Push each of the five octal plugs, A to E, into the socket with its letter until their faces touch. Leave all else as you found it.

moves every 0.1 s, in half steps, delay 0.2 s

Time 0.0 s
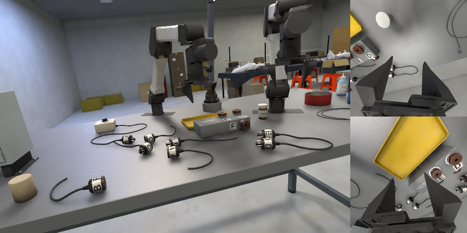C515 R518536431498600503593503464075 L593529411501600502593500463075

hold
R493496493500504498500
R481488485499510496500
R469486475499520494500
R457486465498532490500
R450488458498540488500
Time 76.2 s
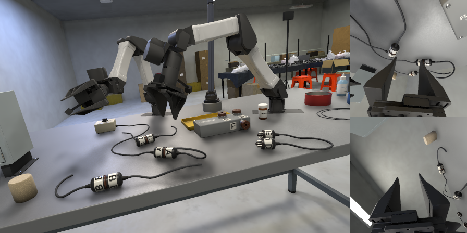C515 R407523391498510401527596509050 L492541399472594479577509437058

L563488489524458500500
L561488489522458500500
L561490491523458502500
L561492491523458502500
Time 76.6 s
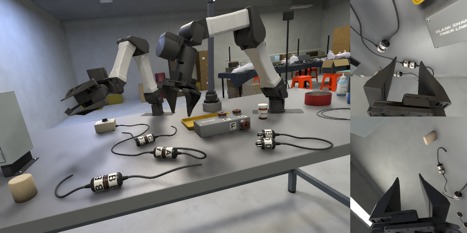C515 R407523391498510401527596509050 L503539396476596486591517463058

L559494491523458502500
L557494490523458502500
L557496488523458502500
L556496486523456504500
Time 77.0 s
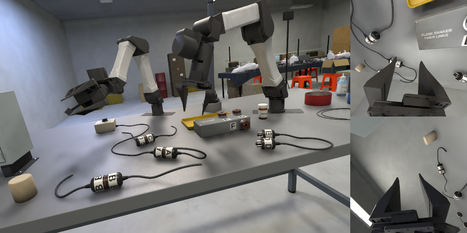C515 R407523391498510401527596509050 L512539395477597492597521486058

L556498484523456504500
L554498484523458504500
L554500484521458504500
L554500486521458504500
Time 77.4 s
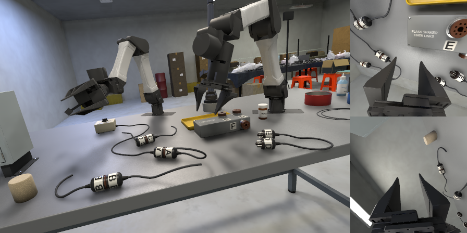C515 R407523391498510401527596509050 L521539392477597500596523514058

L556500486521456504500
L554502486521456504500
L552502487523458504500
L550504487523458504500
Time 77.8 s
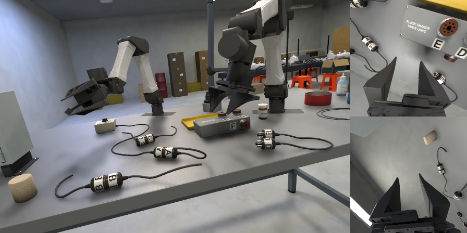C515 R407523391498510401527596509050 L531539389474597506589521540058

L550504487521458504500
L551504489521458504500
L549502489523458504500
L549504487523458504500
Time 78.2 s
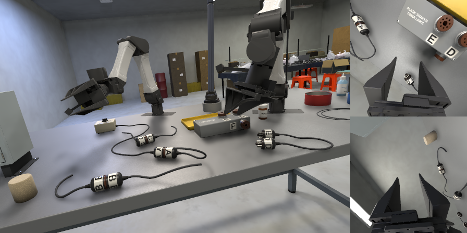C515 R407523391498510401527596509050 L540540387470595512574515566058

L549506487523458504500
L550508487523458504500
L549508487523458504500
L549510487523458504500
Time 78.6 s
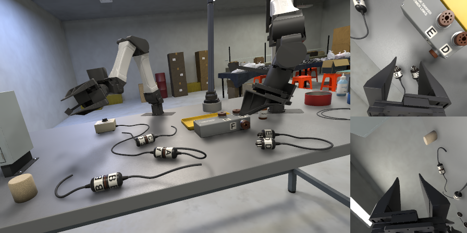C515 R407523391498510401527596509050 L548542384464592516555507584058

L547514488523458504500
L545518488523460504500
L539518489521462504500
L533520490519468505500
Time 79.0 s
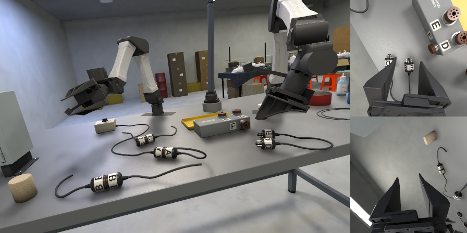C515 R407523391498510401527596509050 L556544382459589518535497594058

L529522493515478503500
L524524496
L516520497505494503500
L506514499
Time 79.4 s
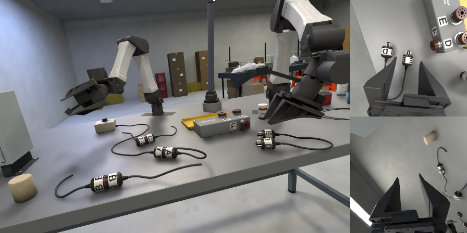C515 R407523391498510401526596509050 L561547380454587520519488597058

L502510500
hold
hold
hold
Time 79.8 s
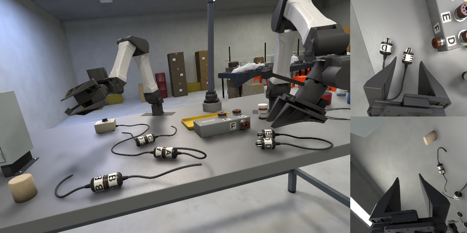C515 R407523391498510401526596509050 L562549380453586520517487598058

hold
L498516502502500500490
L496528503502500498500
L494542503
L492548503502500498500
L491548504
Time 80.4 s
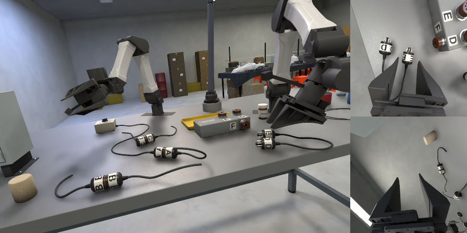C515 R407523391498510401526596509050 L562551380454586520517486598048

L492542501
L496530501
L498518502
L498510502
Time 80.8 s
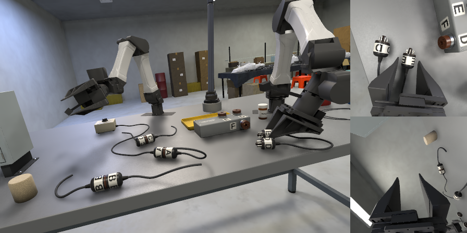C515 R407523391498510401526596509050 L561559380454586521517486597048

hold
hold
hold
hold
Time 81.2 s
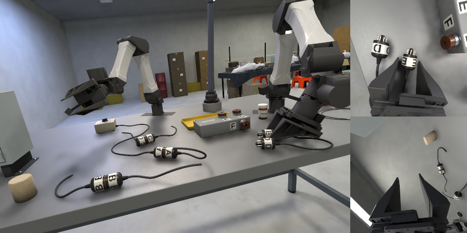C515 R407523391498510401526596509050 L561560380454586520517486598048

L501506504502500498460
L501506504502500498460
L500506502502500500463
hold
L498498500500500500500
L497486494498500500500
L499472484496500503500
L501454473495504505500
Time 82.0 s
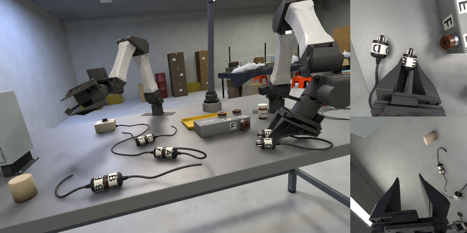C515 R407523391498510401526596509050 L561560380454586521517486597031

L503446463491512508500
L508446452484522513500
L509454448480530516500
L508464452479534518500
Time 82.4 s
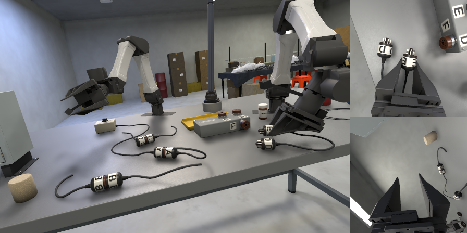C515 R407523391498510401526596509050 L561554377453586520520488597031

L504470457477536518500
L505474459475536519500
L503476459475536517500
L503478463473536517500
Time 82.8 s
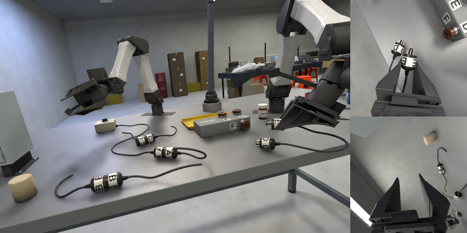C515 R407523391498510401526596509050 L562547368449584519541504591031

L500482467473536517500
L499484474473536519500
L500486476473536519500
L498486478475536519500
